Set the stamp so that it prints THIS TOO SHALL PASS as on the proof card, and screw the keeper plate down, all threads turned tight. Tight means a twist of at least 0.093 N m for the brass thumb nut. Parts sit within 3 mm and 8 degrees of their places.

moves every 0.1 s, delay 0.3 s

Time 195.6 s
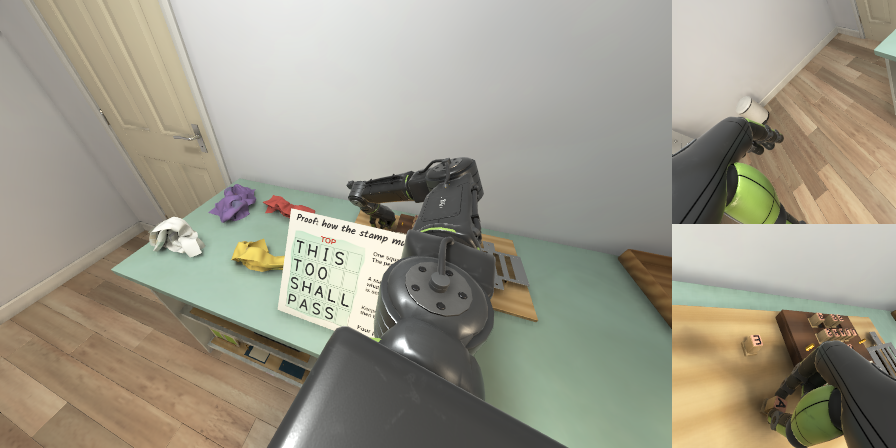C540 R541643412497600500592502539002t515534624i516558626m507545563r490542556l478542551e560557349 L358560234500600500586500449096t515512623i521394624m504394625r487393622l472396602e393552158 E440540

Rt500498500i500502500
Rt500496500i500504500
Rt500495500i499507500m500499503r500499502l500499502
Rm500499504r500499504l500499503
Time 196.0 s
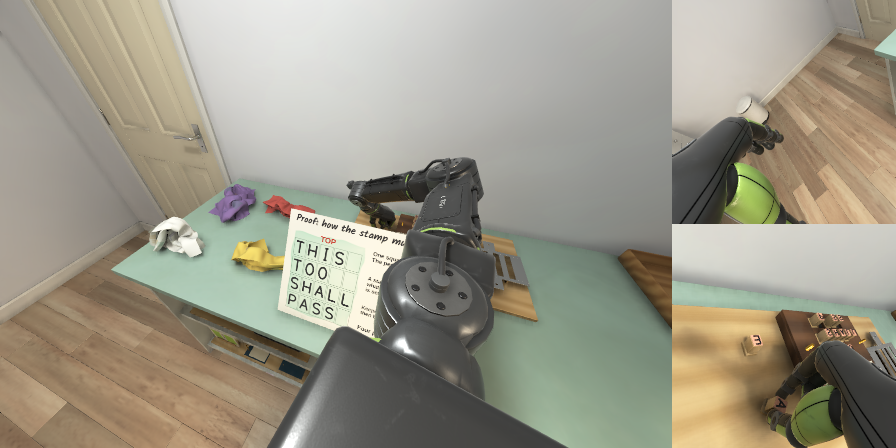C540 R541643412497600500592502539004t515533624i516559626m507545563r490542556l478542551e560557349 L358560234500600500586500449096t515512623i521394624m504394625r487393622l472396602e393552158 E440540

Rt500499500i499503499m500498506r500497505l501497504
Rm499500507r500499506l501499505
R500493499i500499500
R500484499m500501504r500501503l500500503
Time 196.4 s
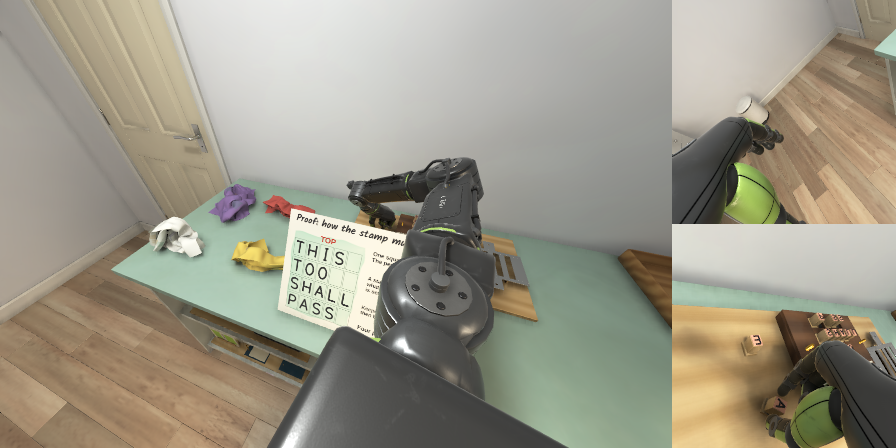C540 R541643412497600500592502539012t515528624i515566626m507544566r490541559l478541553e560557349 L358560234500600500586500449096t515512623i521394624m504394625r487393622l472396602e393552158 E440540

R501480498500496500500i500499500m500500502r500500502
R500481498500488500500m500500502r500500502l500500502
R500487499500480500500
R500494499500475499500
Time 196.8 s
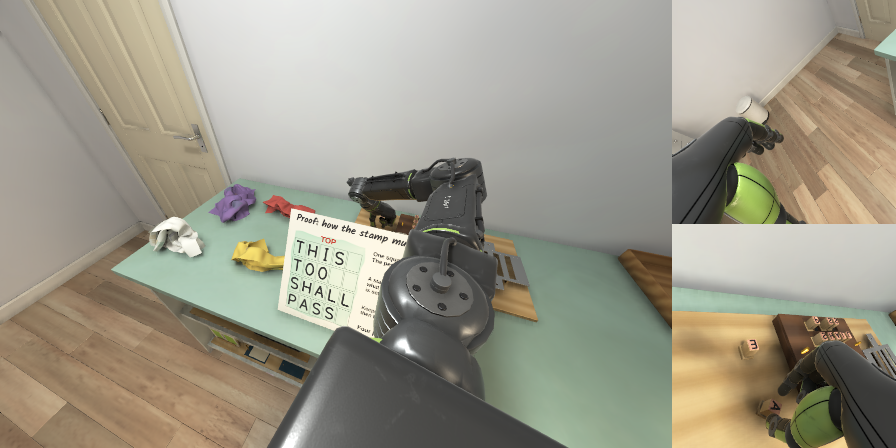C540 R541639412497600500592502539011t515528624i515565626m506543572r490541564l479539558e561557348 L358560234500600500586500449096t515512623i521394624m504394625r487393622l472396602e394552158 E440540

R501499499500472499500m500500501
R500500499500471500500e521502483
R500499499500472500500
R500499498500472500500
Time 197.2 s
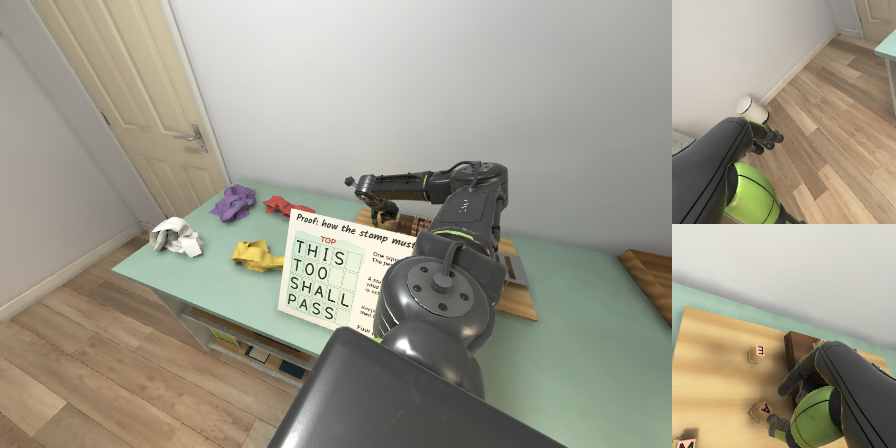C540 R541635413498600499571501571011t515529624i515565625m506543574r490540566l478539559e571557342 L358560234500600500586500449096t515512623i521394624m504394625r487393622l472396602e393552158 E440540

R500498498500472501500
R501499498501472501500
R500499499501472501500
R500499499500472500500e509498490
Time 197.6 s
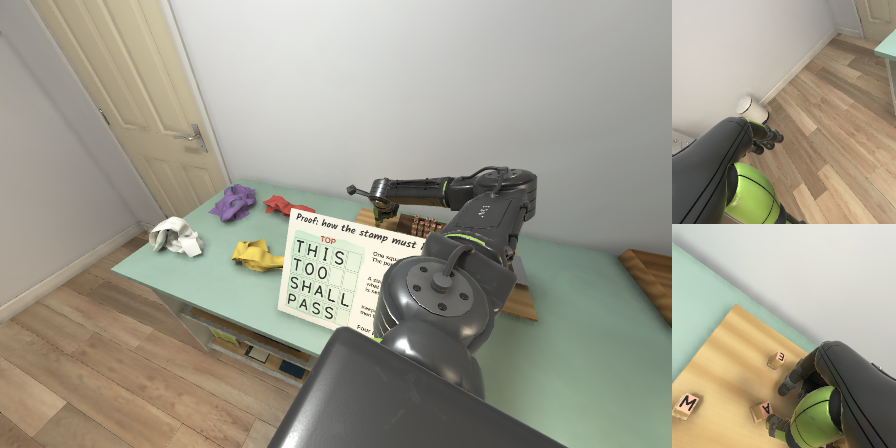C540 R541635412499600499534501594010t515529624i515565625m506543574r490540566l478539559e579556335 L358560234500600500586500449096t515512623i521394624m504394625r487393622l472396602e393552158 E440540

R501499498500473500500
R501499498500474501500
R501499498500476500500
R500499499500480500500
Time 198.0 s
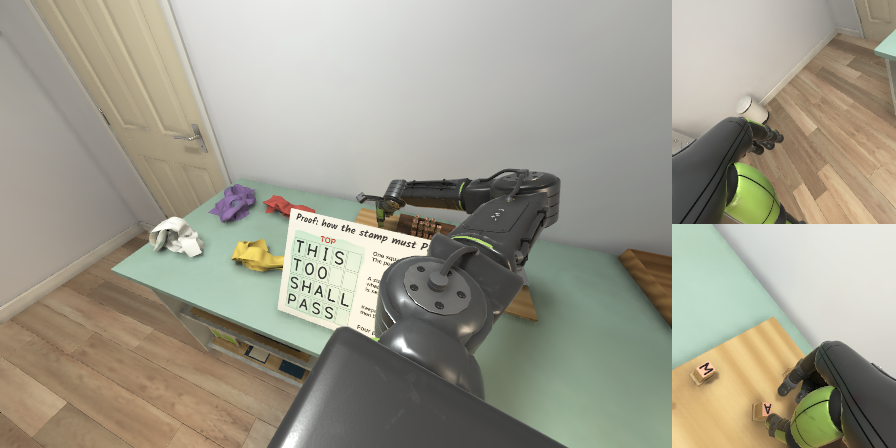C540 R540635412498600500492500600010t515529624i515565625m506543574r490540566l478539559e583555331 L357560235500600500586500449096t515512623i521394624m504394625r487393622l472396602e393552158 E440540

R500499499500485500500
R500499499500489500500
R500499499500493500500
hold
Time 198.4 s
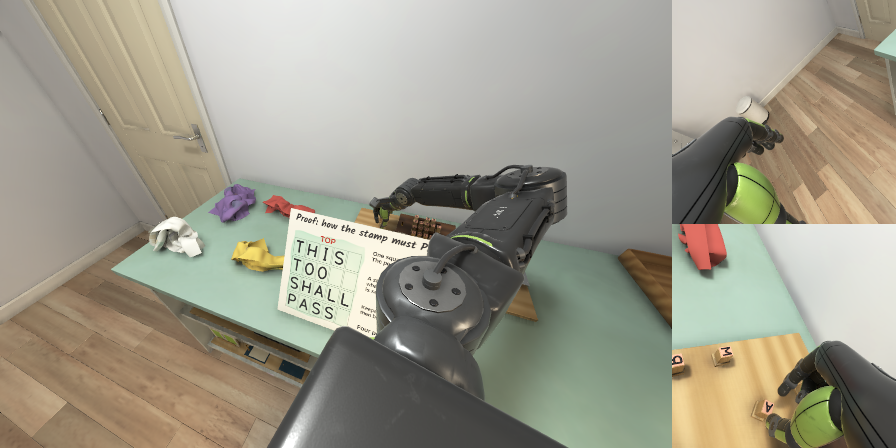C540 R540635413498600500465500594010t515529624i515565625m506543574r490540566l478539559e583553331 L357560235500600500586500449096t515512623i521394624m504394625r487393622l472396602e393552158 E440540

R500499498
hold
hold
hold
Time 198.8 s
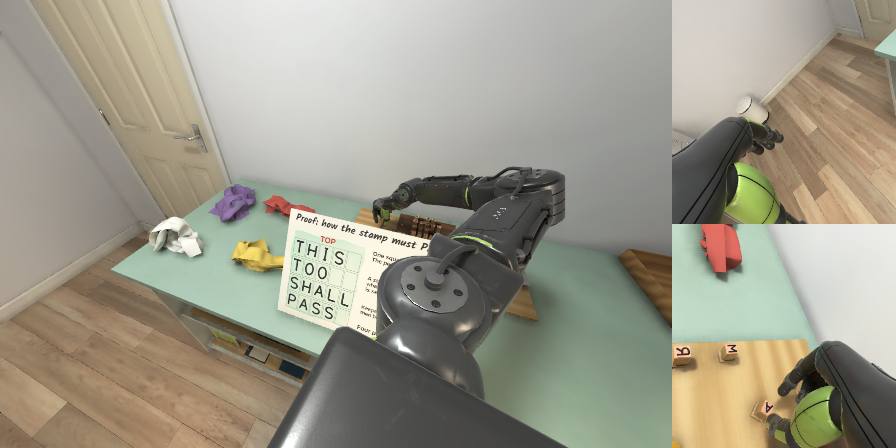C540 R540635413498600500457500590010t515529624i515565625m506543574r490540566l478539559e583554331 L357560234500600500586500449096t515512623i521394624m504394625r487393622l472396602e393552158 E440540

hold
R500499499
hold
R500499499
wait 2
R500502499500501501500t500498500i500501500
R500506499
R500509500500501500500i500501500
R500511499
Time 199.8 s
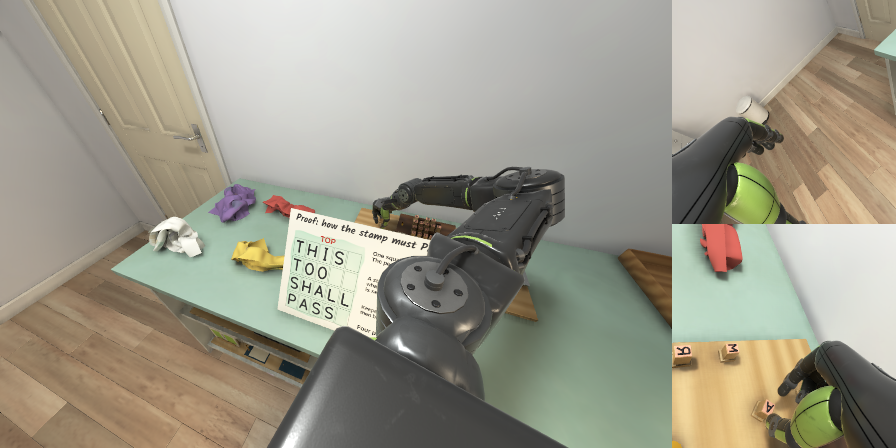C540 R540636413498600499457500590011t515528624i515565625m506543574r490540566l478539559e583554331 L357560234500600500586500449096t515512623i521394624m504394625r487393622l472396602e393552158 E440540

R500509499
R500506499
R500503499
hold
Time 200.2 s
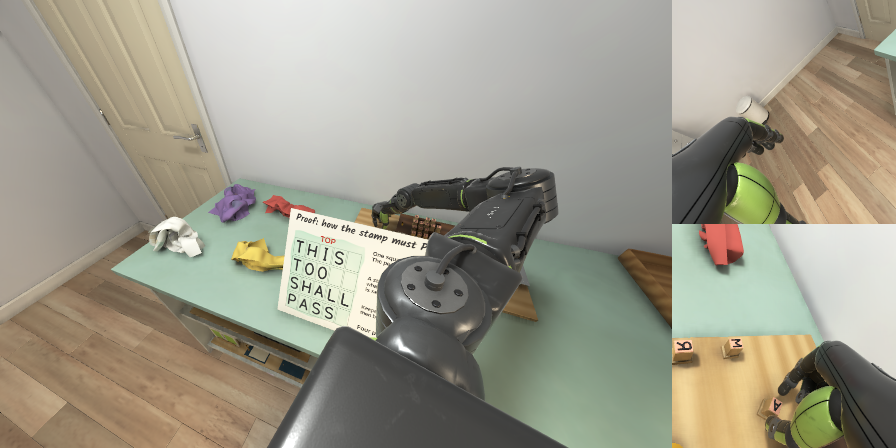C540 R540641413498600499459500591013t515527624i515566625m506543574r490540566l478539559e581555333 L357560234500600500586500449096t515512623i521394624m504394625r487393622l472396602e393552158 E440540

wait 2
Rt500505500i500495500
hold
Rt500505500i500495500
Rt500504500i501495500
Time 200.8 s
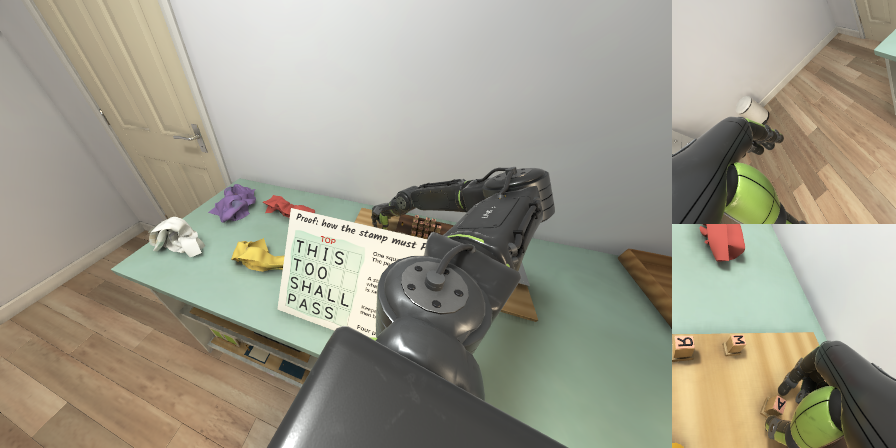C540 R540642413498600499459500591013t515527624i515566625m506543574r490540566l478539559e580555334 L357560234500600500586500449096t515512623i521394624m504394625r487393622l472396602e393552158 E440540

Rt500504500i501495500
Rt500501500i500498500
Rt501505498i501495498m500500499r500500499l500500499
Rt501509497i501491496m500500497r500500497l500500497
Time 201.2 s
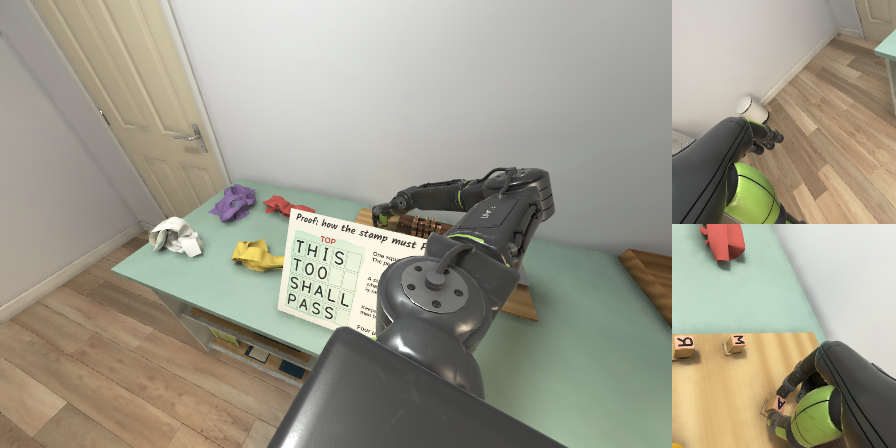C540 R540642413498600499459500591005t515532624i515561626m506543574r490540566l478539559e580555334 L357560234500600500586500449096t515512623i521394624m504394625r487393622l472396602e393552158 E440540

Rt501512496i502489496l501500497
Rt501511497m500500497r500500497
R500493499m500500497r500500497l501501498
R500485499m500500497l501501498e505500494
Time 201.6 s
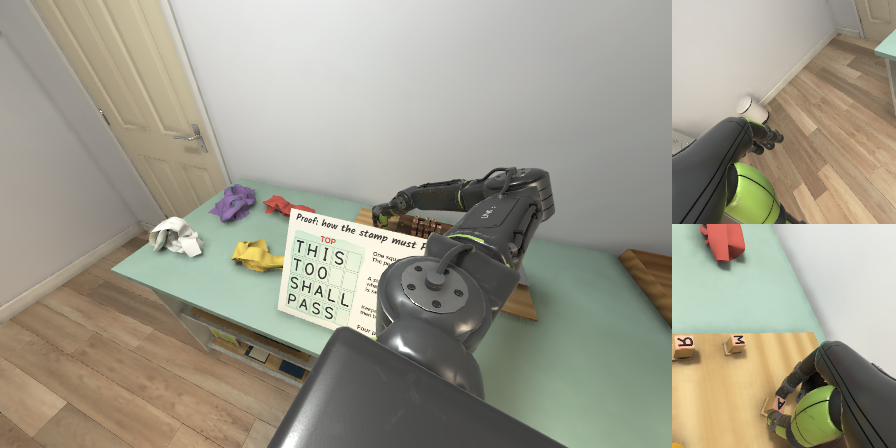C540 R540642413498600499459500591004t515532624i516559625m506543573r490541565l478539558e581555334 L357560234500600500586500449096t515512623i521394624m504394625r487393622l472396602e393552158 E440540

R503478499500502500500m500500497r500500497l500500498e509500491
R509472501500505500500m500500497l500500498e509496490 Le500500501
R518472503500509500500m500500497r500501497l500500498
R527478505500514500500
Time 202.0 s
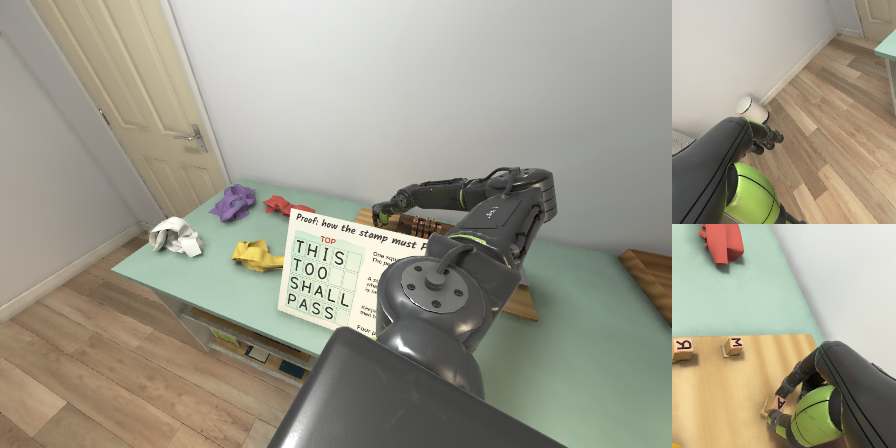C540 R540639413498600499459500591003t515533624i516559625m507544569r490540561l479540555e582555332 L357560234500600500586500449096t515512623i521394624m504394625r487393622l472396602e393552158 E440540

R533485508500517500500m500500497r500501498l500501498
R535492509500518500500
R537496509501519500500m500501498r499501498
R536498508501519500500
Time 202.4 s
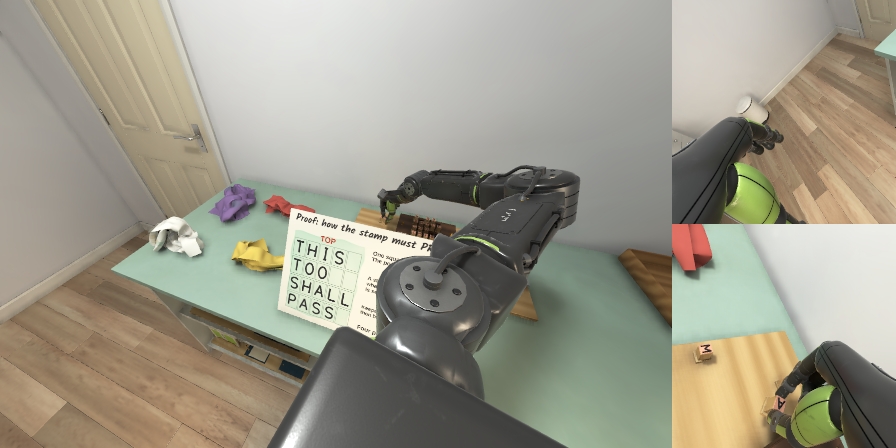C540 R550628415498600499475500597003t515533624i516559625m507544566r490541558l479540553e586551328 L357560234500600500586500449096t515512623i521394624m504394625r487393622l472396602e393552158 E440540

R537498508500519500500
R536498508500519499500
R535499508501519499500
R534500508501518499500
